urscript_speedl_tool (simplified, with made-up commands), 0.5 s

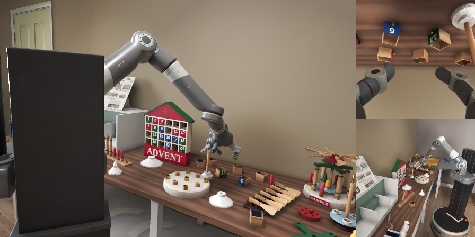R 261 343 1088, 39 77 50, -78 0 62, 61, tips 0 -44 176, 30 123 159, 0 41 178, -30 124 157. Base. Camera 517, 1 16 99, 100 -5 0

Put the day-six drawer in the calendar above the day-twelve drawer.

speedl(in_tool([0.031, -0.112, 0.148, 0.09, -0.04, 0.11]), a=5)
rq_move(152)
set_thumb([0.000, 0.000, 0.000])
set_index([0.000, 0.000, 0.000])
set_middle([0.000, 0.000, 0.000])
set_ring([0.000, 0.000, 0.000])
set_base([0.000, 0.000, 0.000])
